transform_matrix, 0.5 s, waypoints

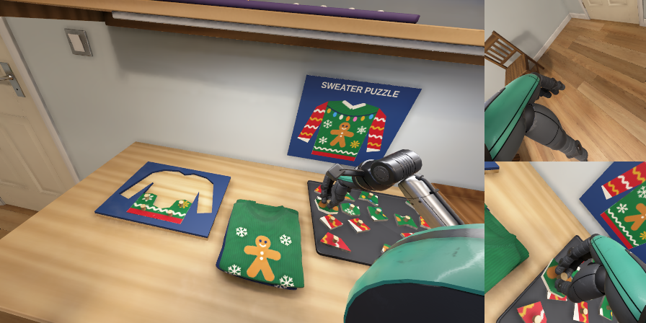R 325 -507 108, 0 0 -100, 88 -47 0, 5, tips 15 34 124, 24 54 125, 6 56 125, -10 41 62, -21 40 56. L 300 520 166, 1 -1 -100, -91 -41 0, 96, tips 15 12 123, 21 -106 124, 4 -106 125, -13 -107 122, -28 -104 102. Base. Head -34 27. Camera 141 -51 495, 66 -50 -56, -55 -83 8
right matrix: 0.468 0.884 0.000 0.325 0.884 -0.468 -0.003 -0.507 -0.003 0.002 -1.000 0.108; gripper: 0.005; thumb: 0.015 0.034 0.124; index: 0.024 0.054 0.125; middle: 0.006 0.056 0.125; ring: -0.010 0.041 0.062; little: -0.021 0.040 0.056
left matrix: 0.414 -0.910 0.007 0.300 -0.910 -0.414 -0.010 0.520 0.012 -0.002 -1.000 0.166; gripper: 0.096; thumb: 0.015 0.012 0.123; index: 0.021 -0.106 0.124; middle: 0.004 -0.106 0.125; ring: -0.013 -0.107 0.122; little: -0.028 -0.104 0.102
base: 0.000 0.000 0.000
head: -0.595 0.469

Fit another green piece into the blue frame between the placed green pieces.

right matrix: 0.427 0.904 0.002 0.457 0.904 -0.427 0.005 -0.344 0.005 0.000 -1.000 0.109; gripper: 0.000; thumb: 0.014 0.038 0.123; middle: 0.006 0.053 0.124
